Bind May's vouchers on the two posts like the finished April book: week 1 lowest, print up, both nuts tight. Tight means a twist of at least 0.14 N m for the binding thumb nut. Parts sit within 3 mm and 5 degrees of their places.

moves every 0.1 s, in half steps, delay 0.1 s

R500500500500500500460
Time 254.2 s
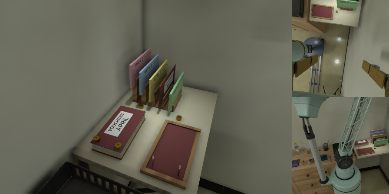C535 R640527378500600500539500592176e613382280

R490502501500502500460
R476506501500504500460
R449514503500506500460
R421522506500510500468
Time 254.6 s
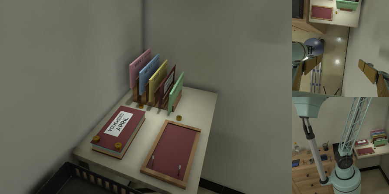C535 R637527378500600500541500591145e612382280

R404526507500514500500
R399526508500514500500
R397528507501514503500
R394528508501514503500
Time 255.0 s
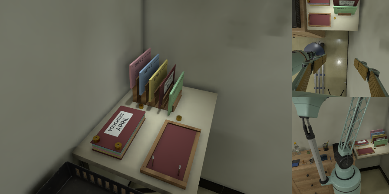C535 R616533379502600500550499587120e605382282

R394528508501514503500
R394528508501514506500
R396528509501514506500
R397528507500514504500
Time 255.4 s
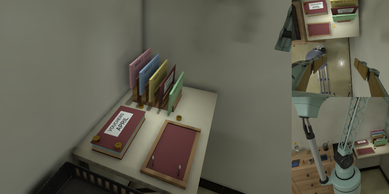C535 R597538381502600500558499581120e596383286

R394528508500514504500
R394528508501514506500
R394528508501514506500
R396528509502514504500
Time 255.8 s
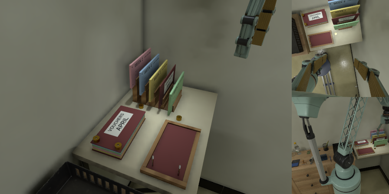C535 R571545382502600500567499574120e587386292

R396530509501514503500
R394526508500514504500
R396528509501514506500
R400528509501514506500
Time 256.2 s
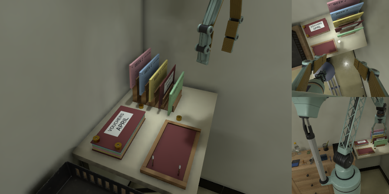C535 R552550384502600499574499567120e576390297

R419522506501510506500
R442516507500508504500
R470506503
R489502503
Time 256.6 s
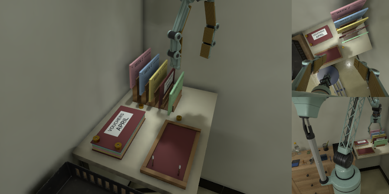C535 R534555385502600499580499560120e566394302

R500500500
hold
R500500500502500501460
R495502509502506501460
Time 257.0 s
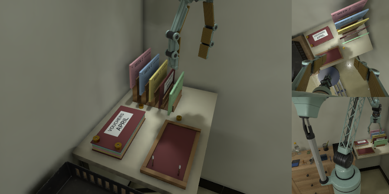C535 R533556385500600500580500560120e566394302

R488506519500514500460
R479516541500530500460
R466526563500548500460
R458530580500558500460
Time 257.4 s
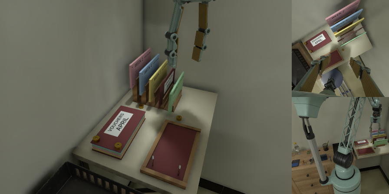C535 R530558391500600500589500546079e564397306

R454532587502562501460
R454532587502564501461
R453534588503564502500
R455538585503562502500
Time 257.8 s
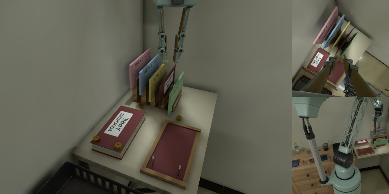C535 R520564410501600498600499501021e557409321

R460538576504556500500
R469544558506544501500
R481548535505526503500
R492546516505512503500
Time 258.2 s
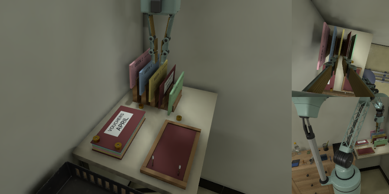C535 R512573424501600498593498464018e551423334

R497538505
R498526499
hold
hold
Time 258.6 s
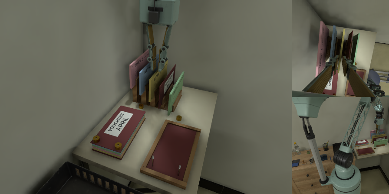C535 R511580425500600499592500461018e549427337

R500500500
hold
hold
hold
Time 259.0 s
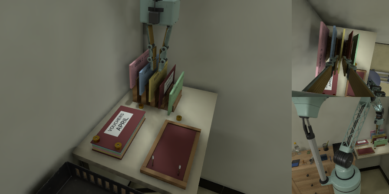C535 R511580425500600500592500462018e549427337

hold
R500512500
R502522501
R502528501
R500524500
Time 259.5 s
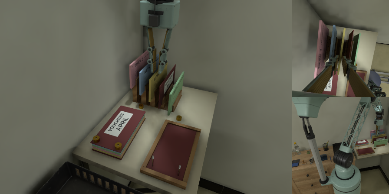C535 R512583425500600500592500462018e549428338

R500516500
hold
hold
R500498500500500500482
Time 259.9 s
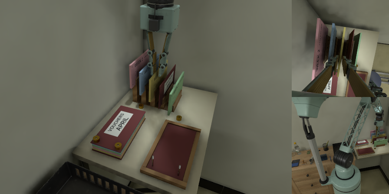C535 R512586425500600500592500462018e548430339

hold
hold
hold
hold
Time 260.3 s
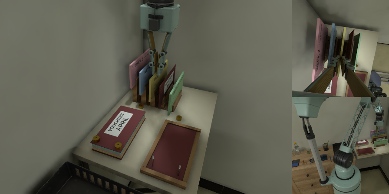C535 R512586425500600500592500462007e548429339

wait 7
R497486493
R491474480
R478472451
R467482423
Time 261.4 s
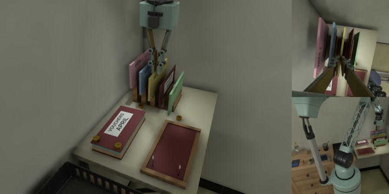C535 R510583422500600500592500462007e548427337

R460492405
R458496401
R459498399
R459498399
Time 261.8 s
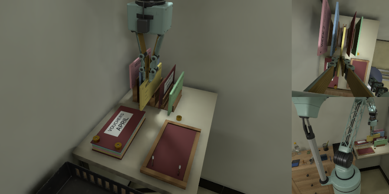C535 R502581402500600502592501462007e544418326

R459498399
R459498399
R464498398495506497500
R476500401493518496500
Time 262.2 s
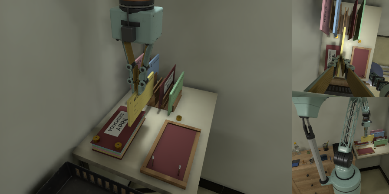C535 R493581381500600502592500461007e539411314

R506502422489542491500
R539502444484564488500
R559504461480574487500
R562504468480576487500
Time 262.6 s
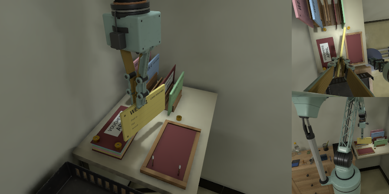C535 R496581365506600494573491432007e536408307

R562504468479578489500
R562504468477578491500
R563504466475578494500
R561504465475578499500
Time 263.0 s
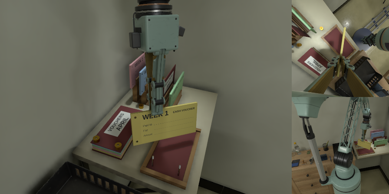C535 R509582358504597475524475406007e543409313

R562506468477576502500
R558508470478572505500
R540528477483552504500
R520548487490530501500
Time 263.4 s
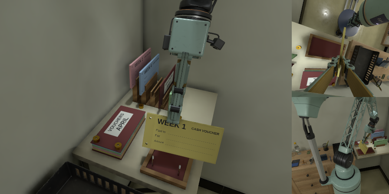C535 R521584350484592464474461412007e557408320

R504552493494512499500
R500540496
R498520499
R500506500
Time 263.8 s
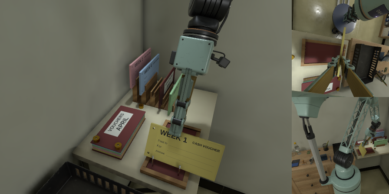C535 R523594349480590461467457416007e559414328

hold
hold
R498508496
R495516492500500500537
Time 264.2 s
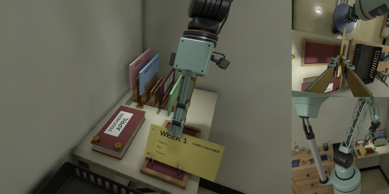C535 R523594349480591462467458416007e559414328

R496514495
R499504497
hold
hold
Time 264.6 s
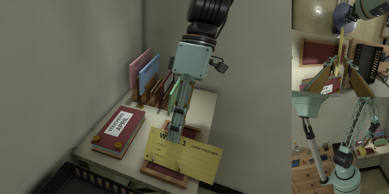C535 R522597348481591462467458416035e558416329

hold
R501502503
R504512512
R508526521
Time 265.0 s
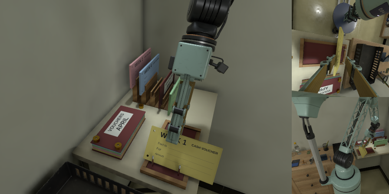C535 R522597348481591462467458416044e558416329

R512544531
R512558533
R509560527
R505554519504500498500
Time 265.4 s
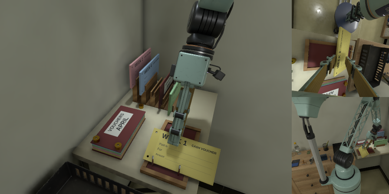C535 R524605354481590461467457416044e558423337

R504536512516502493500
R501518506528502489540
R494502482540502485540
R484498464548502480540
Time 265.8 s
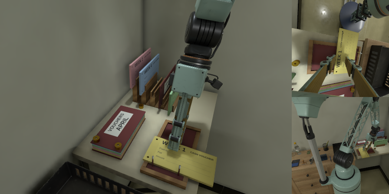C535 R525614357485595472464469412044e555426339

R481496455545502481540
R482502461533500485540
R488504474520500491540
R492502486508500495537
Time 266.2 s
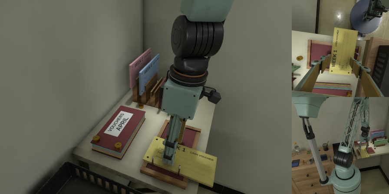C535 R522614349496600500461498408092e542416323

hold
hold
hold
hold
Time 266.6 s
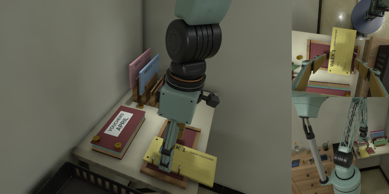C535 R521615348497600502461500408121e539416320

hold
R500510500
R501520498500500500478
R499516497
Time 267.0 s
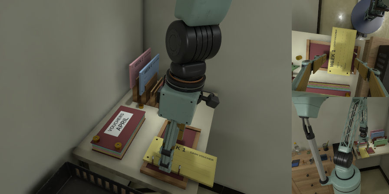C535 R521616348497600501461500408121e539416321

hold
hold
hold
hold
